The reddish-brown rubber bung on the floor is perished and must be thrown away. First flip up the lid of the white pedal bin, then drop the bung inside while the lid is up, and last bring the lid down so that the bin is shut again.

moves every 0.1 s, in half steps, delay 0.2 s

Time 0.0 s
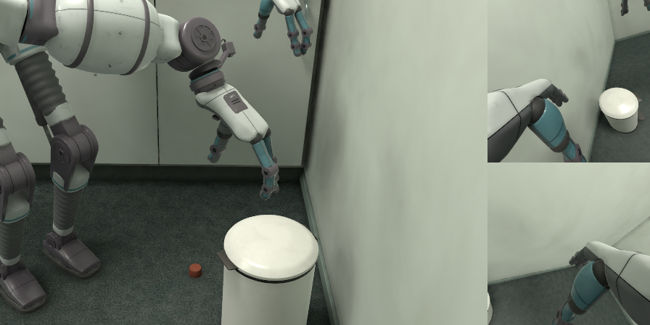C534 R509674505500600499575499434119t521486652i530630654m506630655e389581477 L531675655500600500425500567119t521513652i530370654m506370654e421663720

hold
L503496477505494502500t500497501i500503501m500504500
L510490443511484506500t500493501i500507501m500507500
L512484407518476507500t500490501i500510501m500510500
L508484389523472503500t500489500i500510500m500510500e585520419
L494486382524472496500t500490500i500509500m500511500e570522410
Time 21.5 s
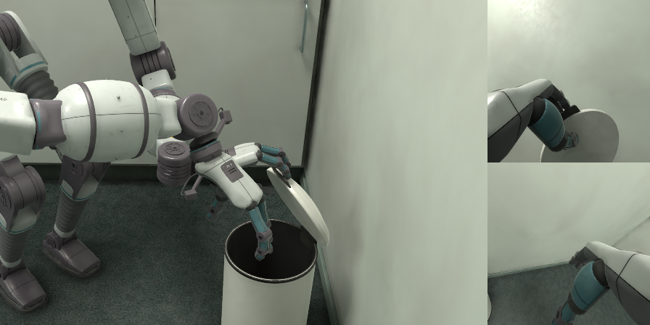C534 R509710505500600500575500434119t521486652i530630654m506630655e386632473 L528735576576563513438577490046t521475653i530409655m506409655e445709681

L420580457503500486500e458516440
L430592465503500486500i500499500e464512437
L441602471504500485500e468510433
L455606478504500485500e474506426
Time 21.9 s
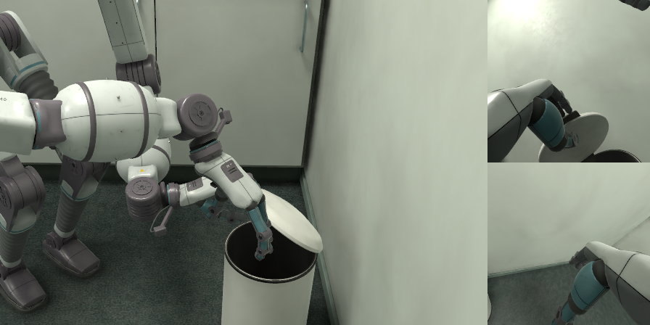C534 R509710505500600500575499434119t521486652i530630654m506630655e386632473 L512749567583554514447584491046t521475653i530409655m506409655e436712669

L464606483503500486500e478504420
L476596491501500488500
L487580495500500491500
L496554500
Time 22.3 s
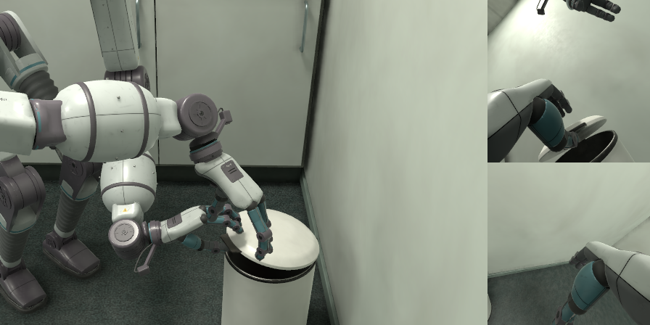C534 R509711505500600500575499434119t521486652i530630654m506630655e386632473 L504769563589544515457590493047t521476653i530408655m506409655e431714654

L497532499
L498516501
L500510500501500502500
L500506500
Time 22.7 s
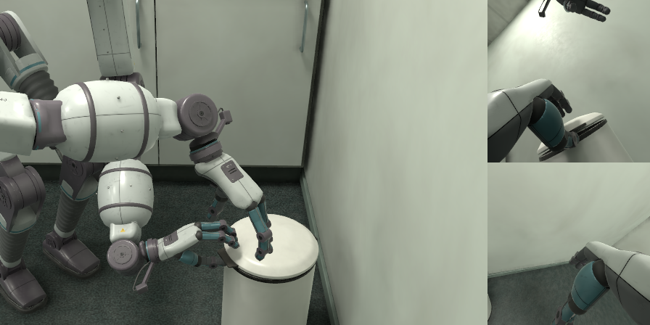C534 R510711505500600500575500434119t521486652i530630654m506630655e386632473 L503778562590540515460591493047t521476653i530408655m506409655e429713643

L500506500
L500506500
L500506500t500499499
L500504500
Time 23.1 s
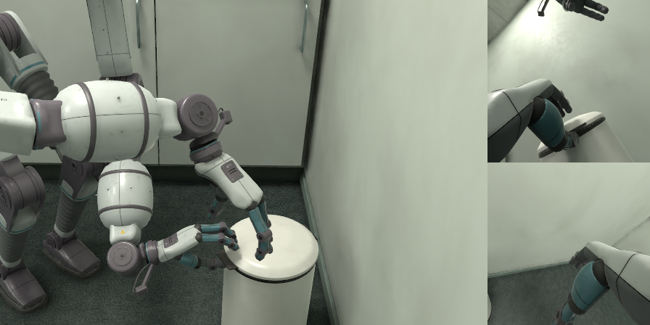C534 R509711505500600500575500434119t521486652i530630654m506630655e386632473 L503780562590541515460591493047t521476653i530408655m506409655e429713642

hold
Lt500500501
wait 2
L475506487
L449506472t500501500i500499500m500499500
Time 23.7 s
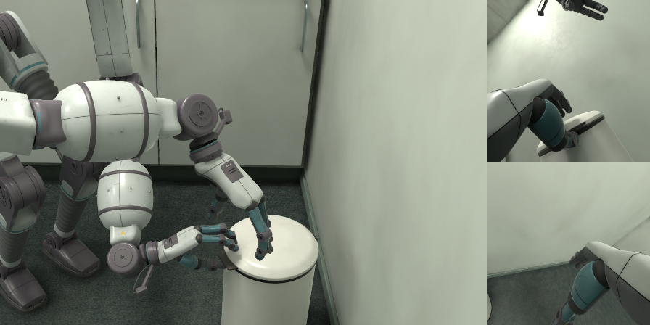C534 R509711505500600500575500434119t521486652i530630654m506630655e386632473 L503781562590541515459591493046t522475654i530408655m506409655e429713641

L422490456499500507500t500505500i500496500m500495500
L416468454497498514500t500508500i500492500m500492500
L424450457497500519500t500511500i500490500m500490500
L444446468497500519500t500511500i500489500m500490500
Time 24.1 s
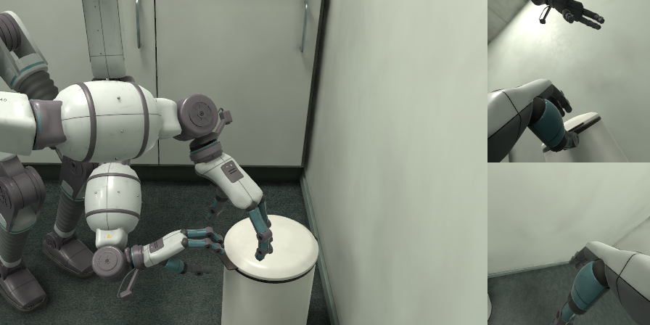C534 R510711505500600500575500434119t521486652i530630654m506630655e386632473 L492780556589544515457590493052t521478654i530406655m506405655e424713638

L471464484497500512500t500512500i500489500m500489500
L489486494498500505500t500511500i500489500m500489500
Lt500511500i500489500m500489500
L502500499t500511500i500490500m500489500
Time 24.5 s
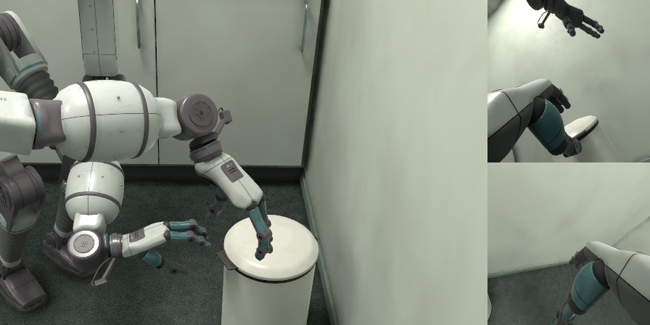C534 R509710505500600500575500434119t521486652i530630654m506630655e386632473 L482772551583553514447585491076t521490654i530394655m506394655e417714643

Lt500511500i500490500m500489500
Lt500511499m500489500
Lt500509498i500491499m500490500
hold
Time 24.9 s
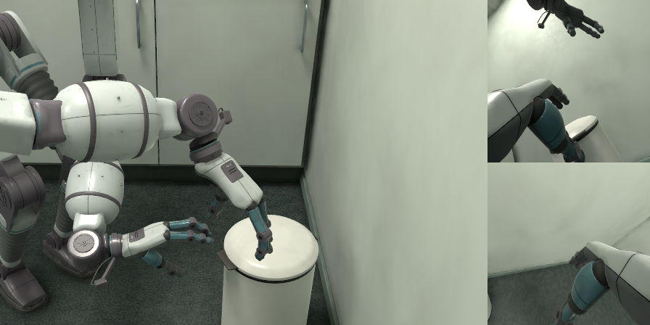C534 R509711505500600500575500434119t521486652i530630654m506630655e386632473 L482772551583553514447584491109t521506654i530378655m506378655e417714643

hold
hold
hold
hold
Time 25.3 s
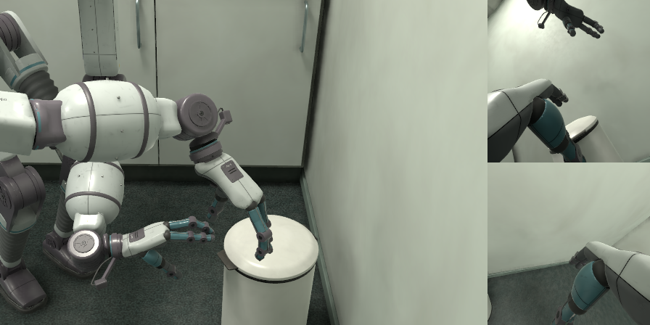C534 R509711505500600500575500434119t521486652i530630654m506630655e386632473 L482772551583553514447585491119t521513652i530370654m506370655e417714643

hold
hold
hold
hold
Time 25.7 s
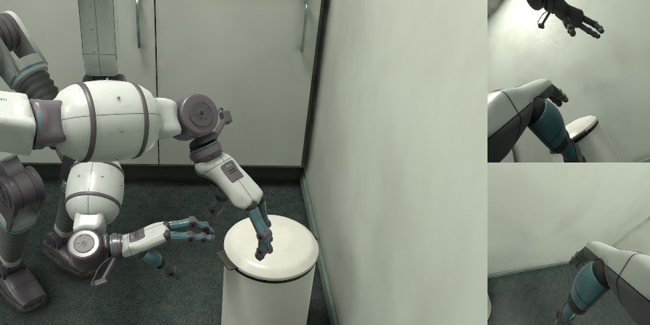C534 R509711505500600500575500434119t521486652i530630654m506630655e386632473 L482772551583553514447585491119t521513652i530370654m506370655e417714643

hold
hold
hold
hold
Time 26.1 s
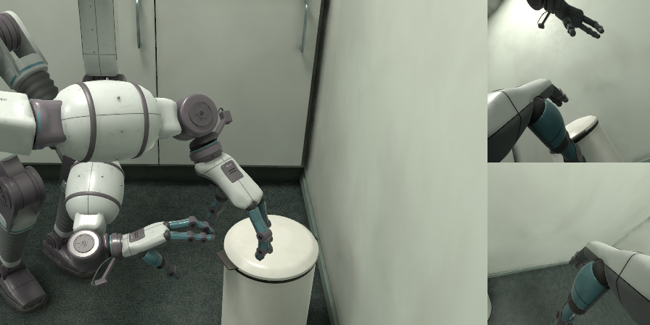C534 R509711505500600500575500434119t521486652i530630654m506630655e386632473 L482772551583553514447585491119t521513652i530370654m506370655e417714643

done
